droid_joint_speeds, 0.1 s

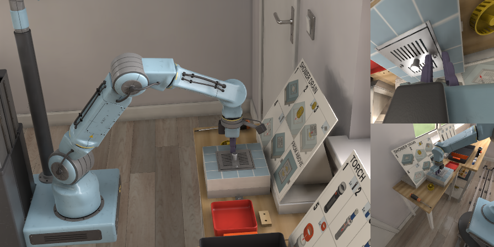R joints 29 32 41 95 -44 73 -171, 574 -12 92, 0 0 -100, 18 98 0, 18. Torso joints 345. Base. Camera 404 -1583 1078, 1 87 -49, 100 -5 -5

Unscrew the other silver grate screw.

[0.00, -0.01, 0.00, 0.00, 0.00, 0.01, -0.01, 0.76, 0.000, 0.000, 0.000, 0.00]
